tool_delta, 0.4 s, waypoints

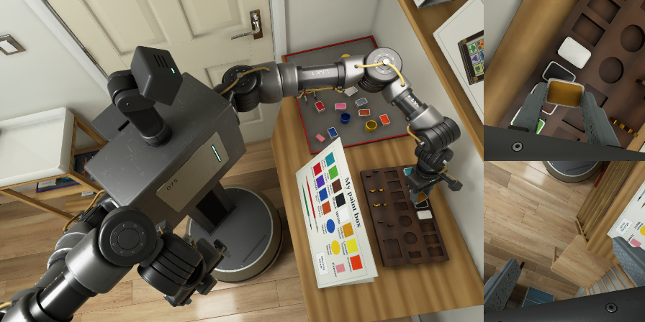R -184 688 64, 0 100 0, 67 0 74, 110. L 425 1098 345, 7 96 -29, -90 -6 -42, 41. Base. Camera 1178, -14 90 42, 99 16 0

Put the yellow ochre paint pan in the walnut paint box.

R500500500 L570518523489499534494 B500500500
